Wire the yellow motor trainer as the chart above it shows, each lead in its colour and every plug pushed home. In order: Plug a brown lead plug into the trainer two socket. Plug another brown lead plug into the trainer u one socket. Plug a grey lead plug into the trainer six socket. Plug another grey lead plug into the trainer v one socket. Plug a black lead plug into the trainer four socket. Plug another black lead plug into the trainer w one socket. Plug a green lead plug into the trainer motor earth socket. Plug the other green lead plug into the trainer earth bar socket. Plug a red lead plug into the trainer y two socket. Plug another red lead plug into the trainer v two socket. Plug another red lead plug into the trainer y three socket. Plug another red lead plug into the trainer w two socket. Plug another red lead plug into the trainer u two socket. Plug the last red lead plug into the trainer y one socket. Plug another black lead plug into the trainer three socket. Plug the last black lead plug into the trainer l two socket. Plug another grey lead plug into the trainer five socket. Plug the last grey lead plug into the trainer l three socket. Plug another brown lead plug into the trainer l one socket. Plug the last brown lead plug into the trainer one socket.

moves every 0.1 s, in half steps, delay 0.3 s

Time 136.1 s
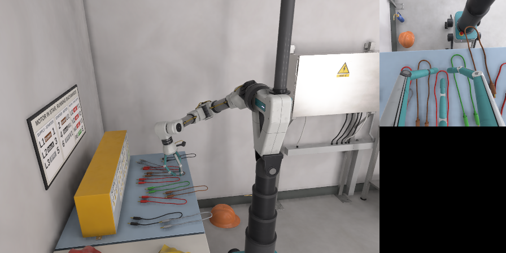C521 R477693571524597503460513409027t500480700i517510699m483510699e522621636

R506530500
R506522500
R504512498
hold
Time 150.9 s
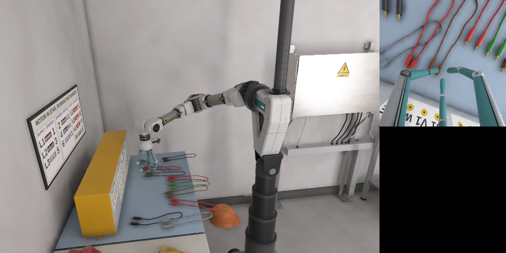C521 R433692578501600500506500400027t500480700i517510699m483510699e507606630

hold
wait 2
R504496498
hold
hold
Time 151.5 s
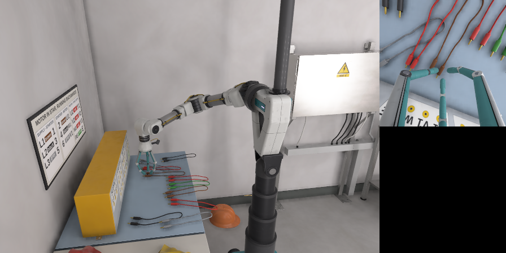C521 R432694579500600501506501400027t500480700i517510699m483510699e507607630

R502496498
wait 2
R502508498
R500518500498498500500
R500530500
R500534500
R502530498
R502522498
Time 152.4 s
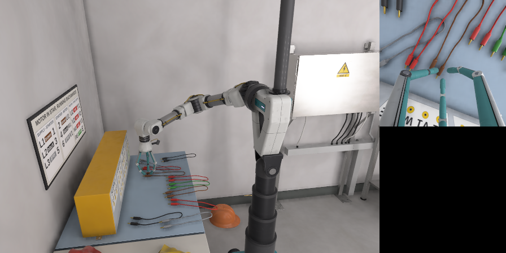C521 R432695579500600500506500400027t500480700i517510699m483510699e507607630

hold
hold
hold
Rt500505500i496497500m504498500
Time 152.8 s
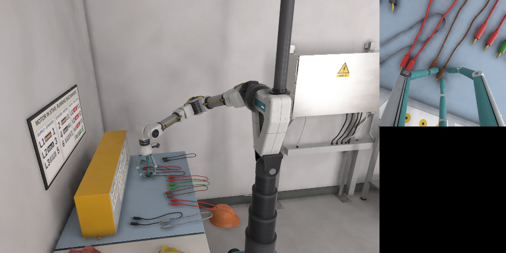C521 R432700579500600500507499400027t500480700i517510699m483510699e507610629

hold
Rt500505500i496498500m504498500
Rt500501500i496498500m504497500
Ri499500500m504497500
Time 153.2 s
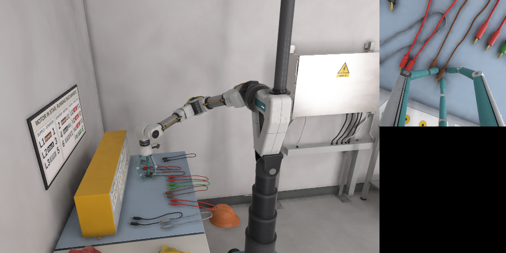C521 R432701579500600500507500400025t500481700i516509699m484510699e507610629

Rm504497500
Ri501500500m505497500
Rt500503499i497498499m503498499
Rt500508498i491495497m507495497
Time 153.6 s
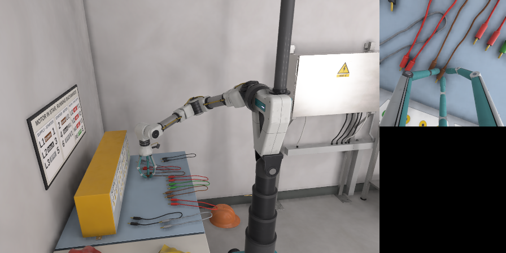C521 R432700579500600500507500400017t500484700i513508700m488507700e507610629

Rt500510497i489493496m510493496
R504500498m509493496
Rt500509497i493494497m508493496
R506500498500500508500
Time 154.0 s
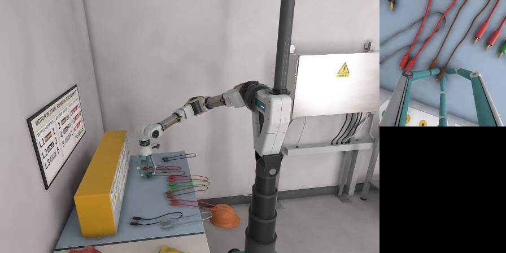C521 R431701579500600500507500400014t500484700i511507699m490507699e507610629

R510502498499500524500
R514502500497500538500
R516504500495500548500
R518504500495500550500
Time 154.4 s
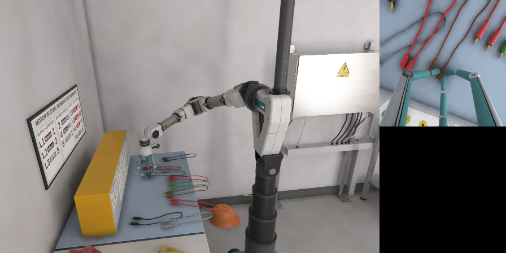C521 R432701579499600500507500400009t500485699i507506698m494506698e508610629

R516504498495500552500
R516506498495500552500
R516506498495500552500
R514506496495498542500
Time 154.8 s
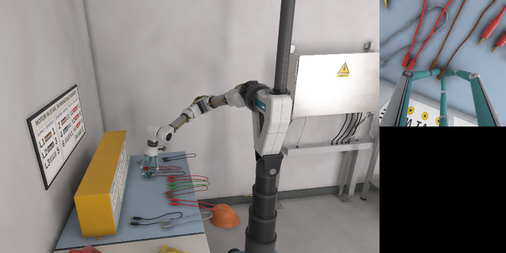C521 R432701579476597499507500400009t500486699i506507698m494507698e518611638

R512504496495498528500i497493499
hold
hold
hold
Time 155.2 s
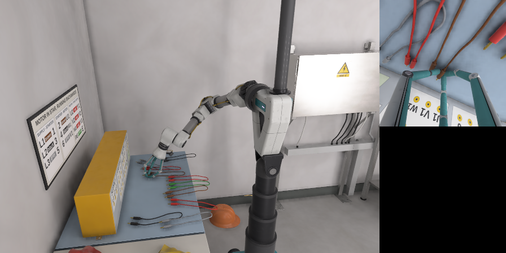C521 R432701579450586497506500400008t500486699i505507697m494507698e529614645

R502500496500500500500i499493498
hold
hold
R502488494t500511497i496492498m507492497
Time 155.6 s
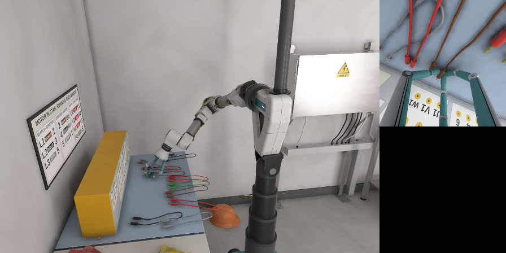C521 R432701579445583496507500400008t500485699i505506698m494506698e531615647

R502472490t500515495i492490496m511490494
R500448486m512490494
R500426482500500498500m511490495
R497402474500498498500i491490495m510490495e482460506
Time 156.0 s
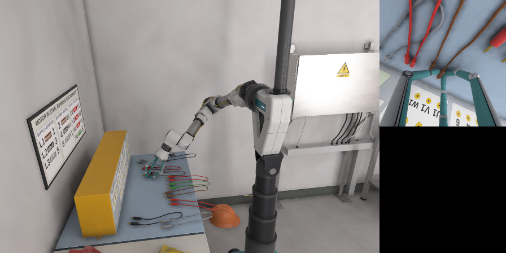C521 R432701579445583496507500400008t500485699i505506697m495506698e531615646

R497386464500498496500m509490495
R493380446500496496500
R492386426502496494500
R489412400502496494500
